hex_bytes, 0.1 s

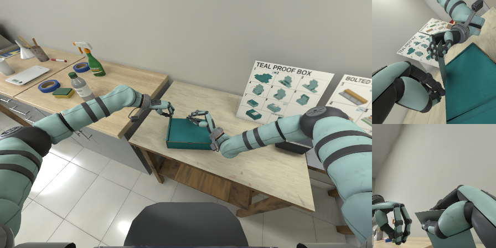R 22 438 389, -94 12 33, 16 -68 71, 0, tips 13 30 104, 17 40 104, 4 40 105. L -74 464 414, 34 94 7, -92 35 -20, 0, tips 12 -40 100, 21 -41 104, 3 -42 105. Base. Head 0 48. Camera 591, 0 78 62, 100 0 0

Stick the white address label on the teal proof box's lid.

7E47E780A8667FC7E9FE2800800800800800800800800800800800800800800800FFF800800800800800800800800800800800800800800
